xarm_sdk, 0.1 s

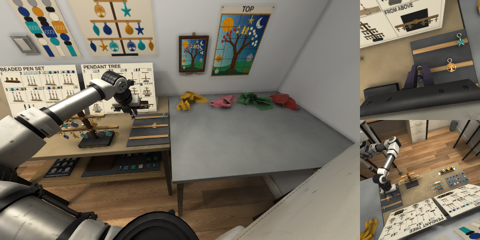R 806 -36 98, 38 -13 -92, -35 -94 -1, 14. Base. Camera 246 -37 483, 68 -33 -66, -44 -90 0
arm.set_servo_cartesian([806.2, -36.4, 97.8, -179.5, -23.8, -20.6])
arm.set_gripper_position(110)
base.move(0.0, 0.0, 0.0)

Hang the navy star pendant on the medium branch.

arm.set_servo_cartesian([775.3, -18.2, 115.8, -179.8, -33.3, -21.0])
arm.set_gripper_position(2)
base.move(0.1, 0.1, 0.0)
